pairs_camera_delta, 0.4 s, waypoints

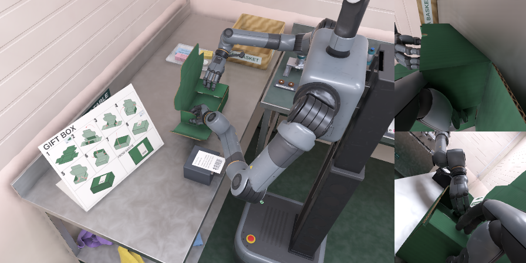R 81 -222 1587, -20 83 52, -39 42 -82, 49, tips 17 17 123, 27 80 124, 6 85 125, -16 83 121. L -21 -55 1495, -75 22 62, -33 69 -64, 0, tips 15 -40 123, 24 -53 124, 6 -53 125, -13 -52 121. Base. Camera 1099, 0 -67 -74

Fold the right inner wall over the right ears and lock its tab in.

R: position x=-12 y=+16 z=+24 rotation rx=+15.7 ry=-3.8 rz=+4.8 grip=-46 thumb thumb_x=+2 thumb_y=+29 thumb_z=-7 index index_x=-2 index_y=-22 index_z=-4 middle middle_x=+0 middle_y=-16 middle_z=-2 ring ring_x=+1 ring_y=-11 ring_z=+0 | L: position x=-3 y=+8 z=+4 rotation rx=+0.3 ry=-0.7 rz=+0.7 thumb thumb_x=+6 thumb_y=-34 thumb_z=-18 index index_x=-2 index_y=+19 index_z=-10 middle middle_x=+0 middle_y=+12 middle_z=-6 ring ring_x=+0 ring_y=+4 ring_z=-2 | base forward=+0 left=+0 turn_left=+0.0
